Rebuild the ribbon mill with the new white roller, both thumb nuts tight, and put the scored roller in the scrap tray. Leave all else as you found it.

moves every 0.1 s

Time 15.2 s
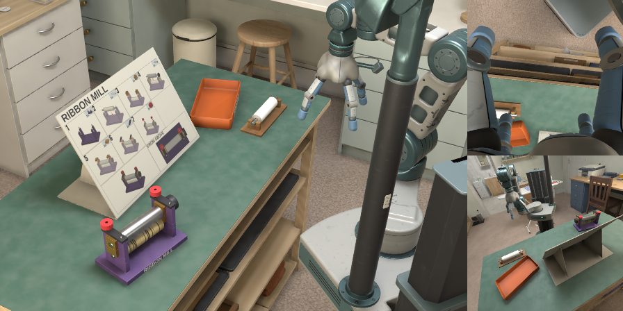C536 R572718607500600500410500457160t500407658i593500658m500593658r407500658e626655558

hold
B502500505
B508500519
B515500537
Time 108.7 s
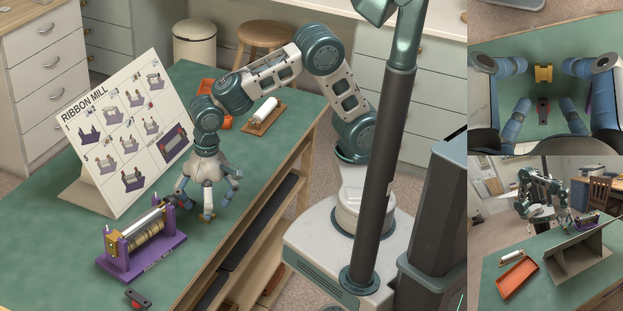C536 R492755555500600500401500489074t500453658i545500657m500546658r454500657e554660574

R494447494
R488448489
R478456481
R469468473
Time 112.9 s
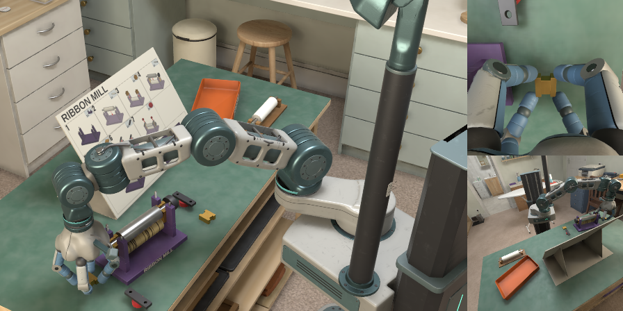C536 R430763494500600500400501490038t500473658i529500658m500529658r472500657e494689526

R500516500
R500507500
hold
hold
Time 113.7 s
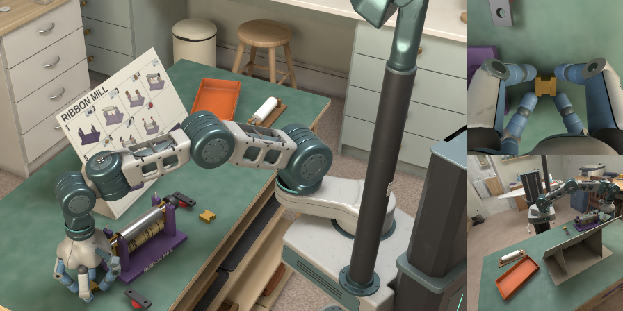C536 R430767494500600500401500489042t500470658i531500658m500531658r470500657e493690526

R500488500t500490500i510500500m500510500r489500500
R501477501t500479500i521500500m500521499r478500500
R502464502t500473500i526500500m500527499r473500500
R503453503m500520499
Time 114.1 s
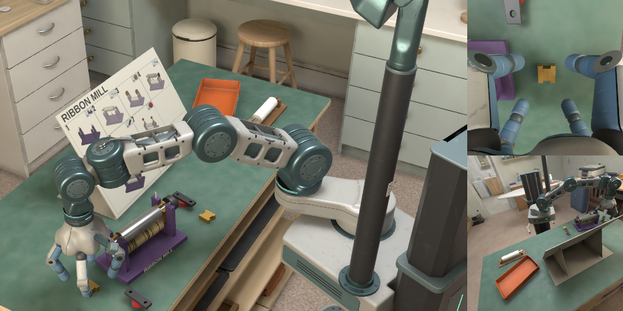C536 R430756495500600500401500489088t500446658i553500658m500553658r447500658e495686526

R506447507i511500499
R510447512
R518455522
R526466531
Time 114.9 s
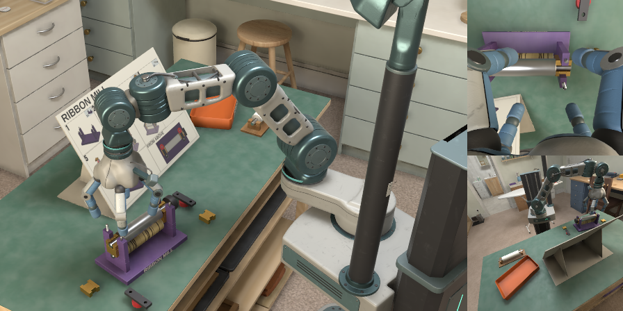C536 R450733520499600500401499489101t500440658i560500657m500560657r440500657e515665546

R525513530
R514516518
R506512507
hold
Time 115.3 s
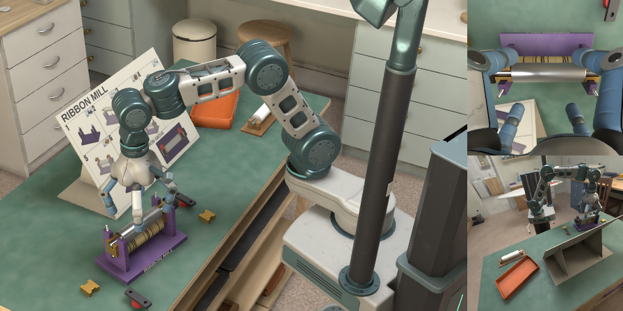C536 R455738526500600500401500489101t500440658i560500657m500560657r440500657e521662554

hold
hold
R500508500t500505500i494500500m500494500r506500500
R500516499t500512500i488500500m500488500r512500500
R500520499i488500500m500488500r512500500
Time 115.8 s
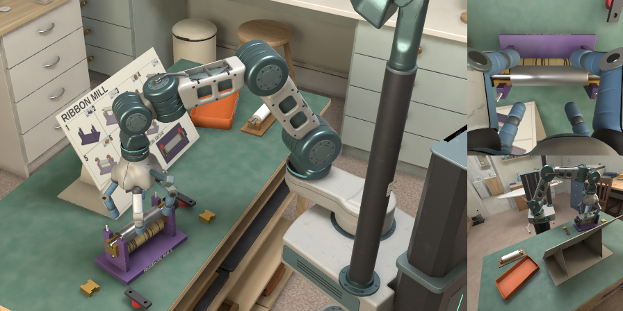C536 R455741526500600500401500489091t500445658i555500657m500555657r445500658e521662553

R500520500t500512500i488500500m500488500r512500500
R500517501t500513500i488500500m500488500r512500500
R500512500t500513500i488500500m500488500r512500500
R500507500t500513500i488500500m500488500r512500500
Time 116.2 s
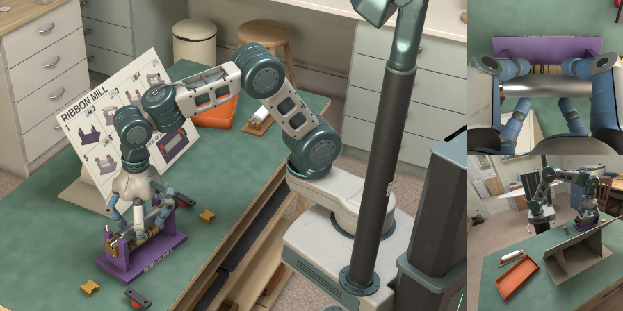C536 R455749526500600500401500489060t500462658i540500657m500540658r460500658e519664553

Rt500511500i488500500m500488500r512500500
Rt500502499i493500500m500499500r504500500
Rt500508496i491500496m500490496r510500496
Rt500515493i481500491m500478490r521500490
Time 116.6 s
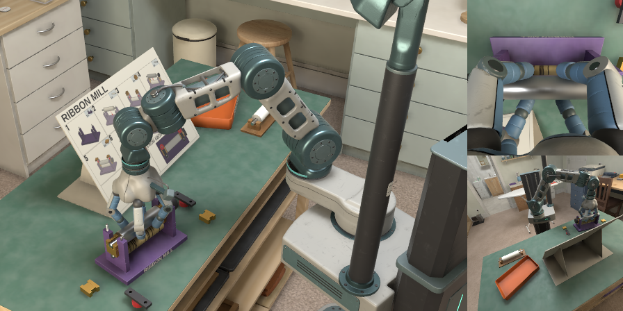C536 R455749526500600500401500489050t500467658i534500658m500535658r465500658e519664553

R500498500t500520491i473500487m500471486r529500486
R500488500i474500488
R500477500
R501467501500501500500
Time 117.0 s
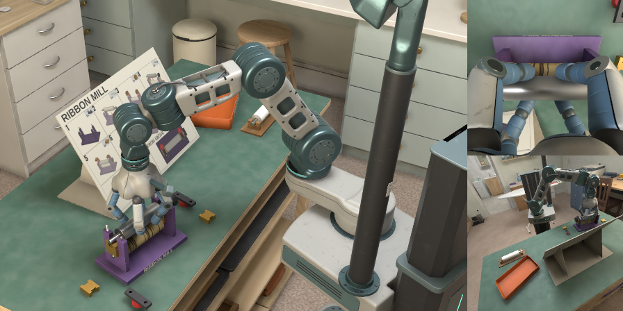C536 R455745526500600500401500489046t500468657i532500657m500534657r466500657e520663553

R502461504500502500500
R507460515500504500500
R513464529500505500500
R519481542500506500500
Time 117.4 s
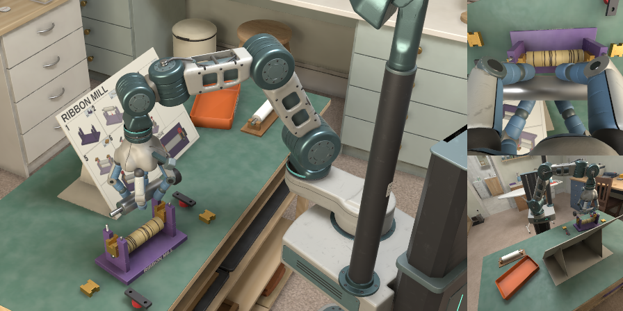C536 R458730532500600500400500494046t500468657i532500657m500534657r466500657e526659557

R522500548500507499500
R523511550501507499500
R523513550501507499500
R524512550500508499500
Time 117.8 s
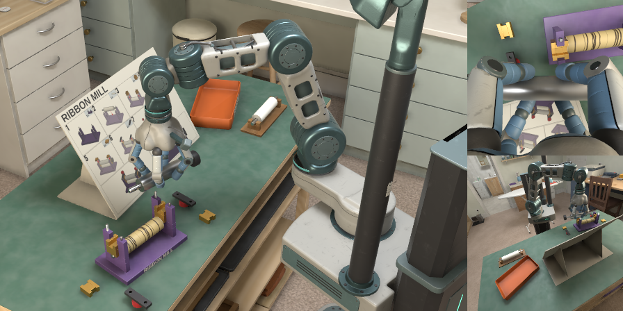C536 R467733553500600500400500504046t500468657i532500657m500534657r466500657e536656568

R524512550500508499500
R523513550501508500500
R523514549501507500500
R523516548501507499500
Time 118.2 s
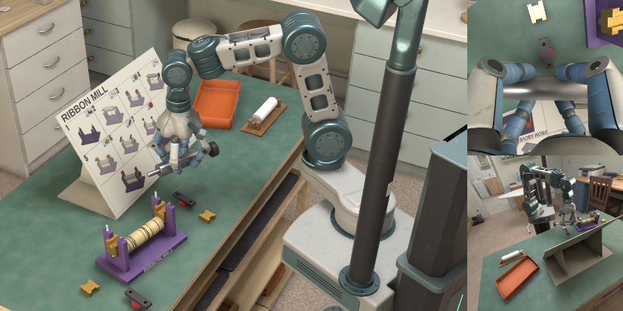C536 R476739575500600500401500516046t500468657i532500657m500534657r466500657e545654577

R521522546500507499500
R517533537500507499500
R513542527501506500500
R507542515501505500500
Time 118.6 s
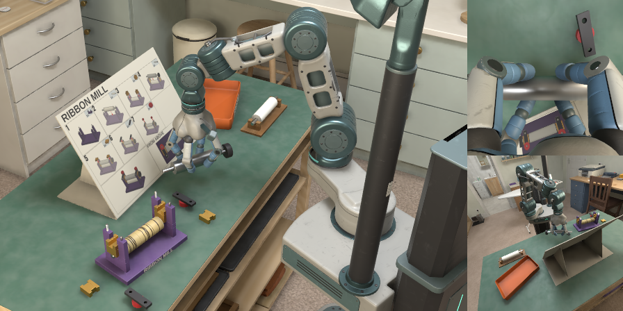C536 R484754591501600500403501525046t500468657i532500657m500534657r466500657e546655583

R503537506501504500500
R501526502
R501516500
R500506499500500500500
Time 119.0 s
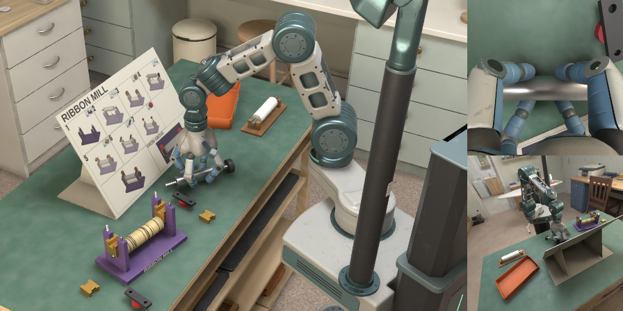C536 R484766593501600501404501529046t500468657i532500657m500534657r466500657e541658584

R500501499
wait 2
R500500500t500509497i487500495m499486495r514500495
Rt500499500i501500500m500499500r501500500
R500499500t500498500i502500500m500502500r498500500
R500497500t500496500i504500500m500504500r496500500
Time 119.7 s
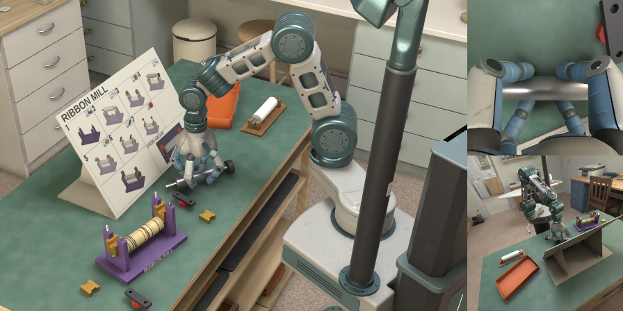C536 R484767593502600501404501529050t500466657i534500657m500535657r465500657e540658584

R500490500t500490500i510500500m500510500r490500500
R500481500t500475500i524500500m500524500r476500500
R500473498500499500500t500480500i520500500m500519500r481500500
R498468495500497500500t500489500i513500500m500511500r489500500
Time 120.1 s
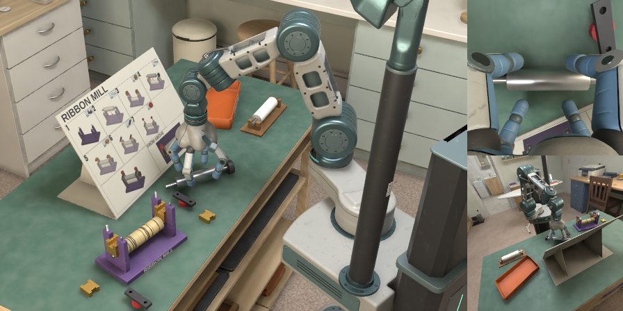C536 R484759593501600501404501528090t500445657i553500657m500554658r446500658e544656583

R494465483500495500500i504500500
R490465471500492500500
R486472460500491500500
R484479454499490500500
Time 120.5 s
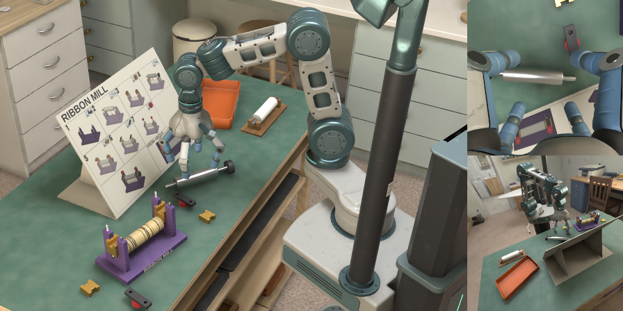C536 R481745582500600501402500518094t500443657i557500657m500556658r444500658e547654579

R483484451499490500500
R482485451500489500500
R482485451500489500500
R483486451499490500500
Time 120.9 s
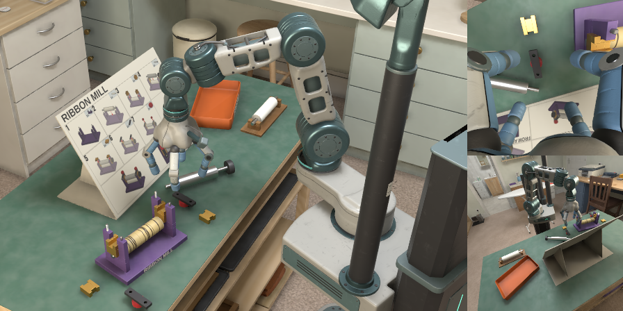C536 R474738561500600501400500503094t500443657i557500657m500556658r444500658e542654571

R483489452499491500500
R484493455499492500500
R488502467500494500500
R493510481500496501500
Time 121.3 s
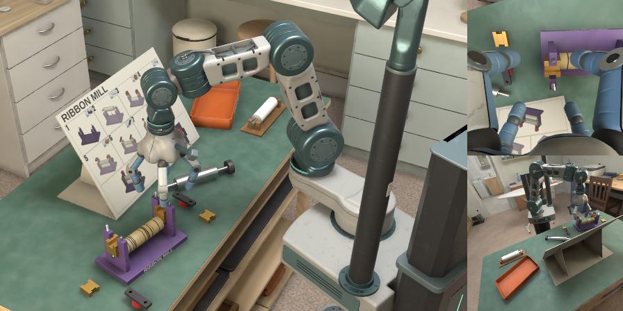C536 R468736542501600501400501491094t500443657i557500657m500556658r444500658e535655563

R497509492
hold
R500500500
hold
R500501500t500506500i494500500m500494500r506500500
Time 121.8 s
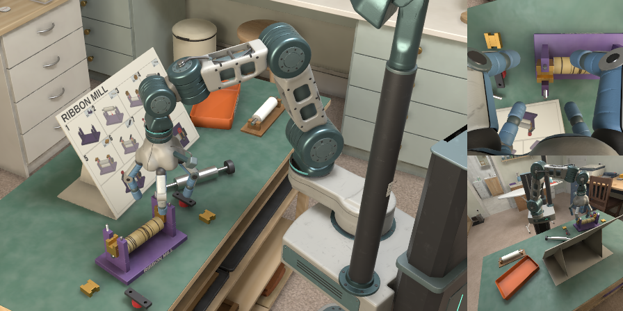C536 R467738540500600500401500490094t500443657i557500657m500556658r444500658e533656562

R500508500t500512500i488500500m500488500r512500500
R500516500t500512500i488500500m500488500r512500500
R500520501t500512500i488500500m500488500r512500500
R500519501t500512500i488500500m500488500r513500500
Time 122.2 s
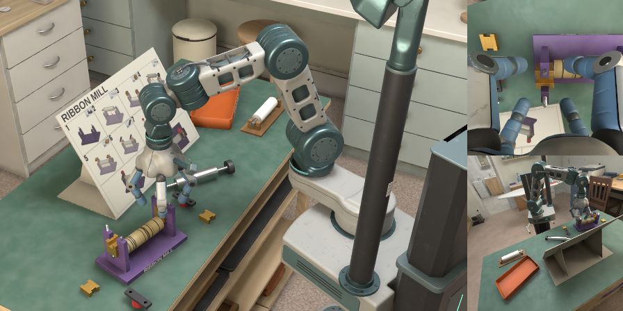C536 R467744540500600500401500490068t500457657i545500658m500544658r456500658e532657562

R501516500t500512500i488500500m500488500r513500500
R500512499t500512500i488500500m500487500r513500500
R500507500t500511500i488500500m500488500r512500500
Rt500503499i496500498m500495498r505500498
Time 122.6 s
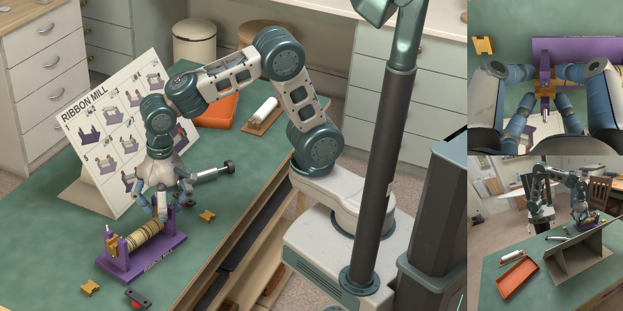C536 R467749540500600500401500490040t500471658i530500658m500530658r470500658e530657561

R500500500t500504498i494500497m500493497r507500497
Rt500506497i491500496m500490495r510500495
Rt500504498i493500498m500493497r507500497
R500498500t500505498i493500498m500492497r508500497
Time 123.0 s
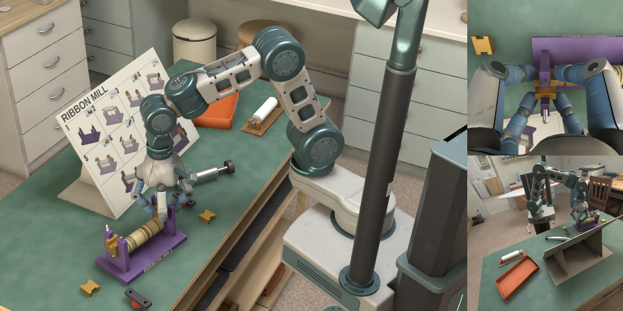C536 R467749540500600500401500490039t500471657i529500657m500529657r471500657e530657561

R500490500t500506498i492500497m500491497r509500497
R500480500t500507497i490500496m500489496r510500496
R500475500
R500472500
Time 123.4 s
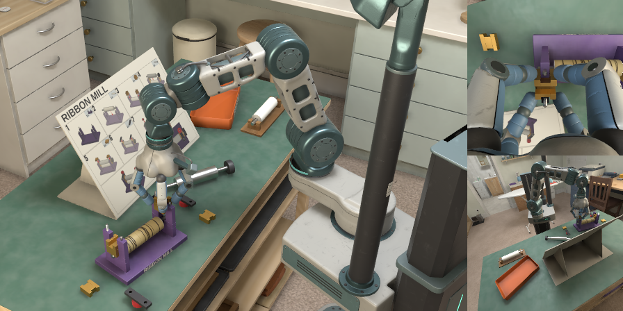C536 R467741540500600500401500490038t500472656i529500657m500529657r472500657e532656562

R500471499t500506498e505499503
R501471494
R505479480
R508491464
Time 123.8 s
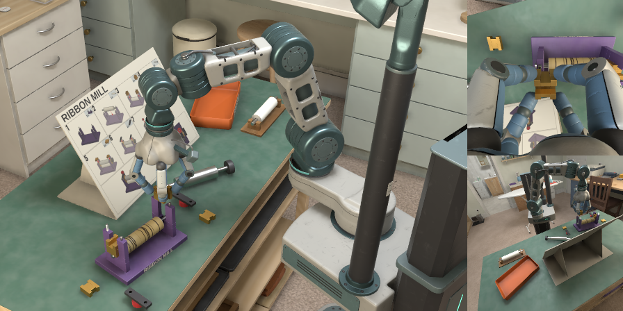C536 R468731535499600500401499490038t500472657i529500657m500529657r472500657e535655562

R510506455
R511519455
R510529460
R508536466
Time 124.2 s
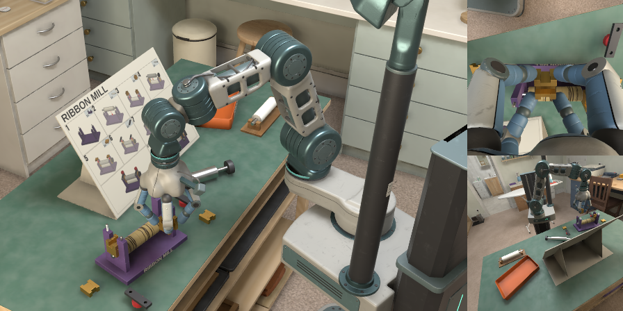C536 R473741517500600501401500490038t500472657i529500657m500529657r472500657e532656554

R506542474
R505545482
R503541490
R501533497
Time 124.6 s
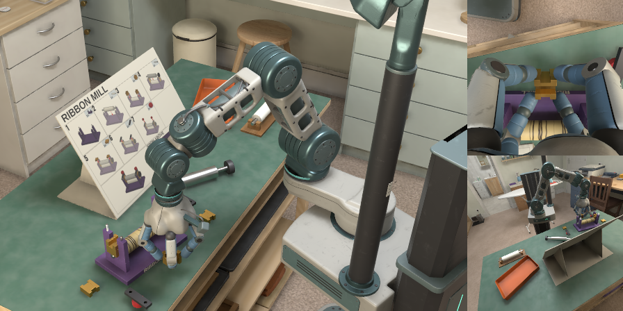C536 R474759510500600501401500490038t500472657i529500657m500529657r472500657e527659547

R500523500
R501515501
R500507500
hold
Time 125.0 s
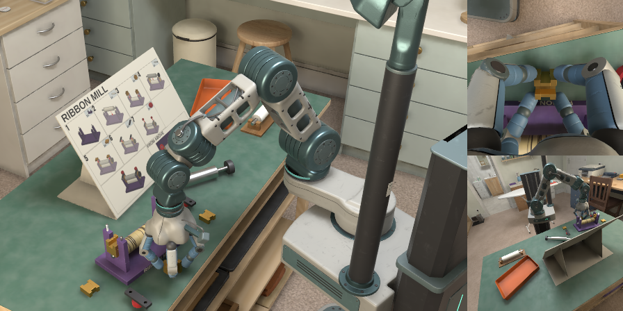C536 R474764510500600500401500490038t500472657i529500657m500529657r472500657e525661545

R500500500
hold
Rt500505498i493500497m500492497r508500497
Rt500502499i498500499m500497499r503500499
Rt500499500i501500500m500501500r499500500
R500499500t500497500i503500500m500503500r497500500
R500496500t500495500i505500500m500505500r495500500
R500489500t500482500i518500500m500518500r482500500
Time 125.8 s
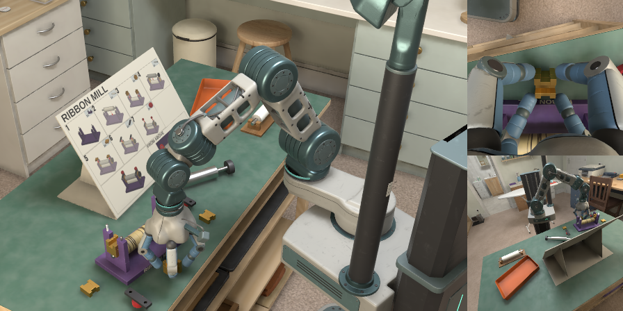C536 R474763510500600500401500490048t500467657i534500657m500534657r467500657e525661546

R500480500t500475500i524500500m500525500r475500500
R499468500t500480500i520500500m500520500
R496458501t500490500i511500500r488500500
R489452501
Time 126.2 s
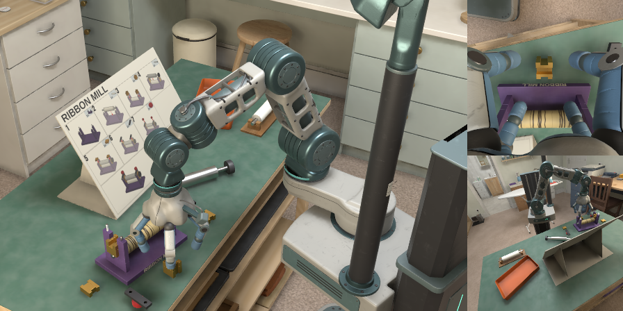C536 R473748510499600500401499490092t500444657i555500657m500555657r445500657e529658548

R481452501
R467463501
R455477502
R447492503
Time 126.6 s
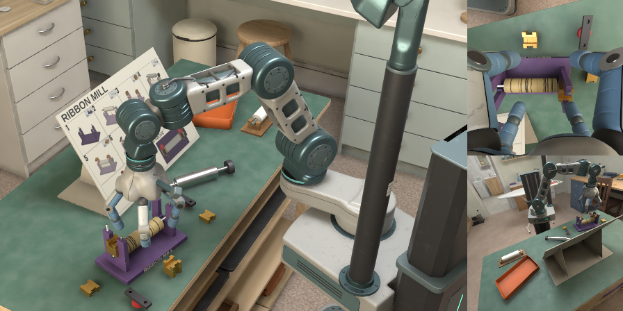C536 R458734510500600500401500489093t500444657i556500657m500556657r444500658e523659546

R448502503
R460510502
R475513501
R488509500
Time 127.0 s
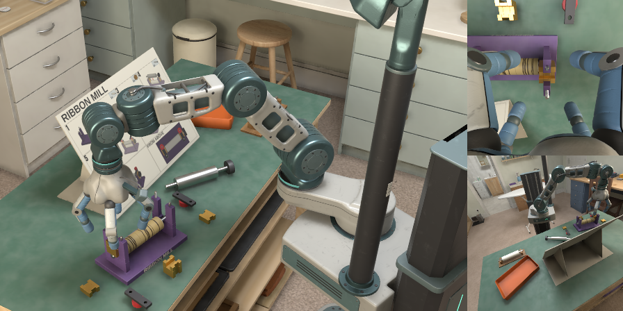C536 R443738511500600500401500490093t500444657i556500657m500556657r444500658e509667540

hold
hold
hold
R500508500t500506500i494500500m500494500r506500500
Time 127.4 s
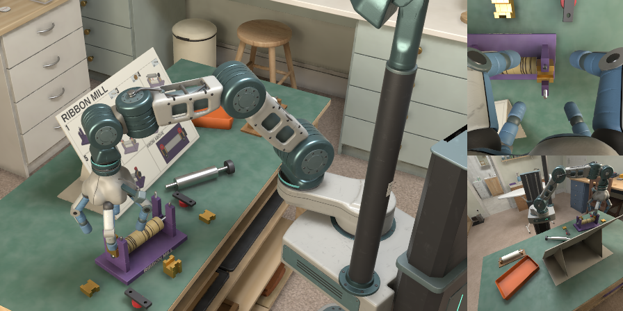C536 R443738511500600500401500490093t500444657i556500657m500556657r444500658e509668540

R500516500500499500500t500512500i488500500m500488500r512500500
R500520500t500512500i488500500m500488500r512500500
R500520500t500512500i488500500m500488500r512500500
R500518500t500511500i488500500m500488500r512500500
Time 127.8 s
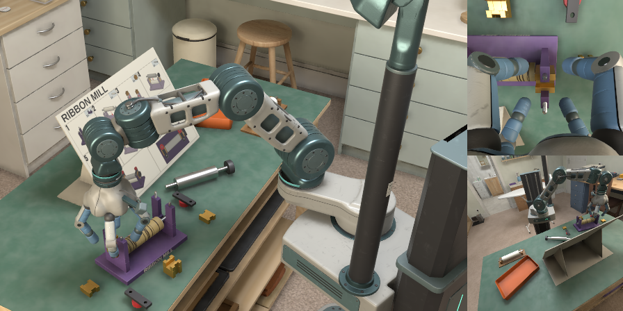C536 R443747511500600500401500489064t500459657i542500657m500542657r458500658e508669540

R500513500t500511500i489500500m500488500r513500500e499506503
R500506500t500511500i489500500m500488500r513500500
Rt500511500i489500500m500488500r512500500
Rt500502500i496500499m500496499r504500499
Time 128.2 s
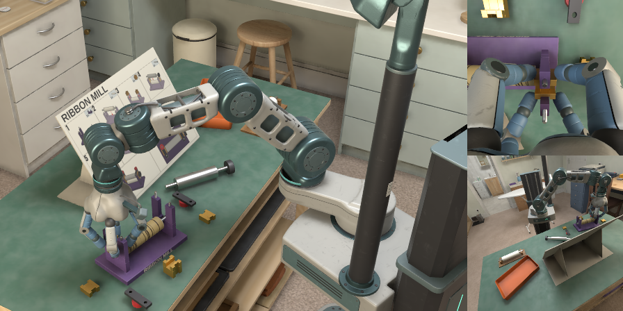C536 R443749511500600500401500489040t500471658i530500658m500530658r471500658e507671540

R500500500t500503498i494500497m500493497r507500496
Rt500507496i490500495m500489495r512500494
R500498500t500507497
R501488500i491500497m500491496
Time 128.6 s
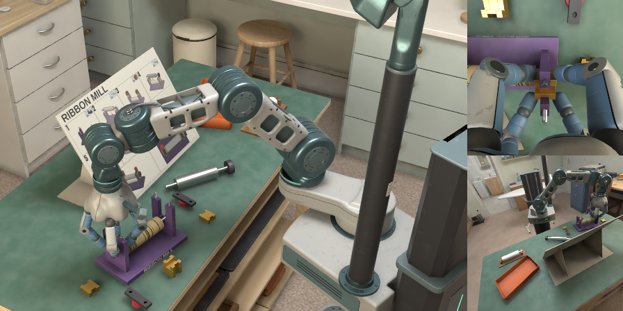C536 R443749511500600500401500489038t500471656i529500656m500529657r472500657e507671540

R500478500r510500496
R500472500
R500470500
R503466498
